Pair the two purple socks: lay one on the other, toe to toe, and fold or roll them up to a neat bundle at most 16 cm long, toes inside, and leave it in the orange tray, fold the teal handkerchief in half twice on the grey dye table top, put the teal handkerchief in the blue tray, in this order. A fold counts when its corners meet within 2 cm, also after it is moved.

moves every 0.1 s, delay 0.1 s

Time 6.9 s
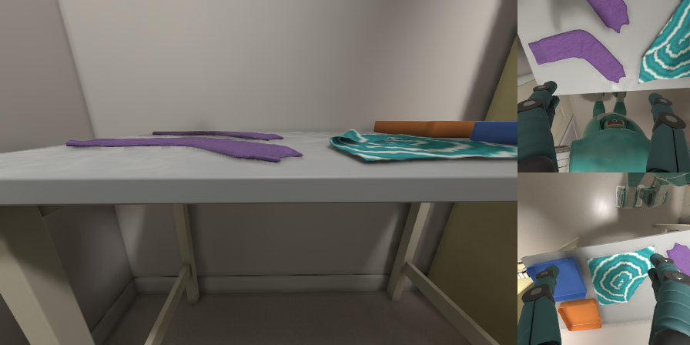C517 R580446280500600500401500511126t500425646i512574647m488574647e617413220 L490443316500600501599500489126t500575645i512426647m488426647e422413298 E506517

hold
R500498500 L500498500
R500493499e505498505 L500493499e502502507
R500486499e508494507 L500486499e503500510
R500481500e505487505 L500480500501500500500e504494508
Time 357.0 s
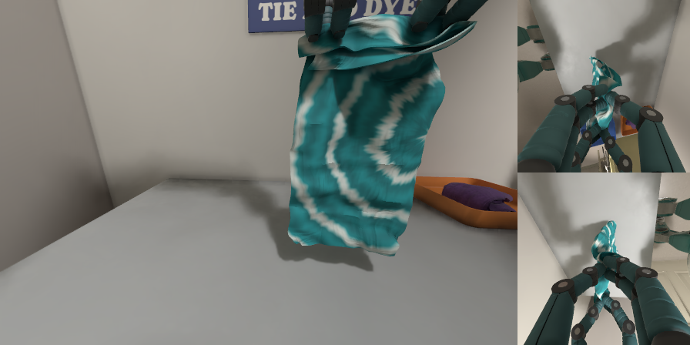C517 R537480291487597523474519405000t500494646i512507646m488507648e615432255 L516478297513598516526481595000t500512645i512498646m488499647e434411284 E506517

R510515494499506500500 L512515498499506500500
R508517506 L508516508499503500500
R507517514499501500500e503506500 L507516515
R508516520 L507516519
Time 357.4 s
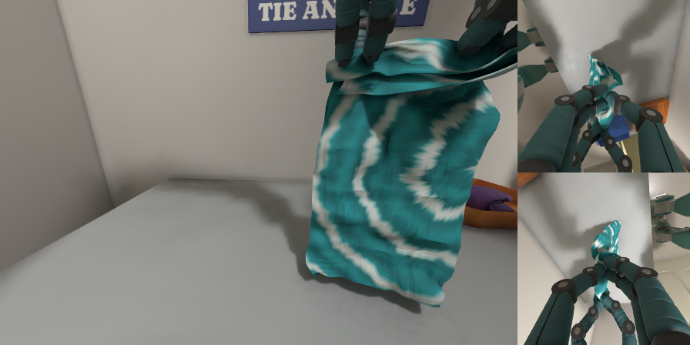C517 R542486287490597523464518409000t500494646i512507646m488507648e619434251 L522484295514598513537483591000t500512645i512498646m488499647e440414287 E506517

R509515522 L508516521
R510517524 L509517524500500500500e511513509
R510519527499500500500 L510519527e513514509
R512521530 L511521530499500500500e515519511
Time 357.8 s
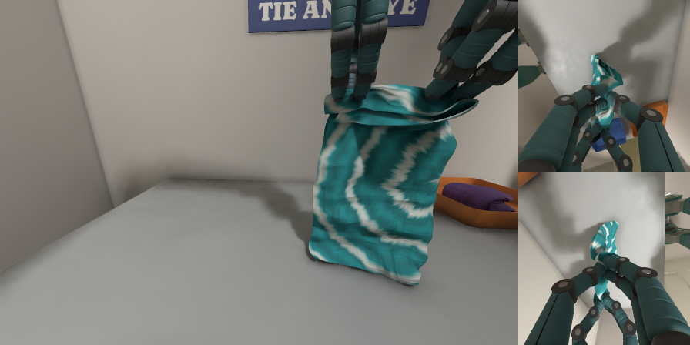C517 R545493296489597522463517409000t500494646i512507646m488507648e620438253 L526491304514598512537483591000t500512645i512498646m488499647e444419291 E506517

R513522532499500501500 L512523532498500501500e517522511
R513523532498500501500 L512524532498500501500
R513522532498500501500 L513523532498500501500
R513524532497500501500 L512524532497500501500
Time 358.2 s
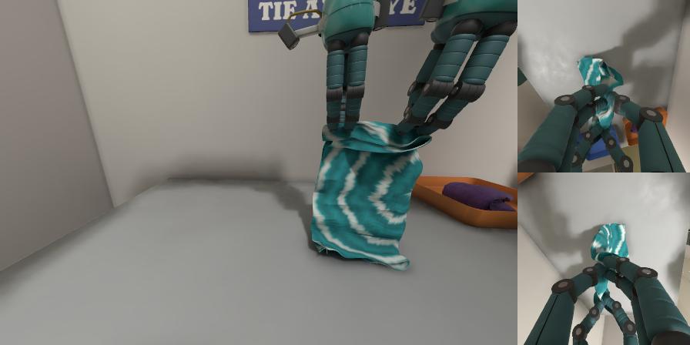C517 R551503310488597519463514408000t500494646i512507646m488507648e620444257 L531501318513599510537486592000t500512645i512498646m488499647e452429296 E506517

R513525532497500501500 L512525532497500501500
R512524531497500502500 L512524531497500501500
R512522528497500502500e492510513 L511522528497500501500
R509516521498500501500 L508517521498500501500
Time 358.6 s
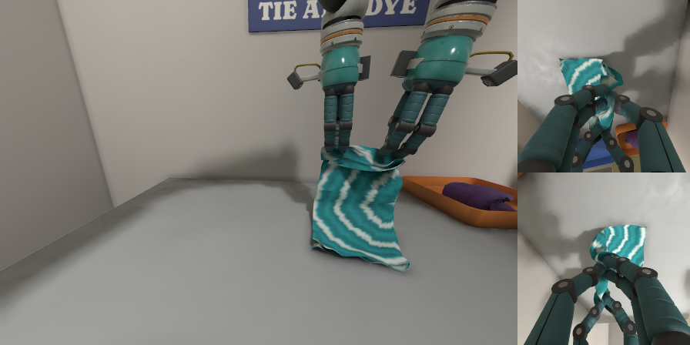C517 R556513323486598514463508407000t500494646i512507646m488507648e618450262 L537512331511599504537492592000t500512645i512498646m488499647e462442299 E506517

R505510513499500500500 L505510514499500501500
R503505506 L502505507
R501501502
hold
